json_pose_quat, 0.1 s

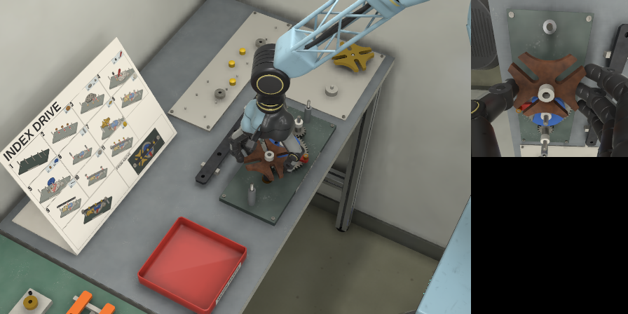R 623 -2 86, -1 -1 -100, 100 2 -1, 78, tips 0 -55 176, 30 56 178, 0 46 178, -30 56 178. Base. Camera 154 940 1371, 32 -54 -78, -86 -51 0
{"arm": {"position": [0.623, -0.002, 0.086], "rotation": [0.001, 0.702, 0.712, -0.004], "gripper": 0.078, "thumb": [0.000, -0.055, 0.176], "index": [0.030, 0.056, 0.178], "middle": [0.000, 0.046, 0.178], "ring": [-0.030, 0.056, 0.178]}, "base": [0.000, 0.000, 0.000]}

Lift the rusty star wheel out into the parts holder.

{"arm": {"position": [0.622, -0.039, 0.107], "rotation": [-0.001, 0.702, 0.712, -0.006], "gripper": 0.063, "thumb": [0.000, -0.031, 0.172], "index": [0.030, 0.042, 0.177], "middle": [0.000, 0.031, 0.175], "ring": [-0.030, 0.042, 0.177]}}
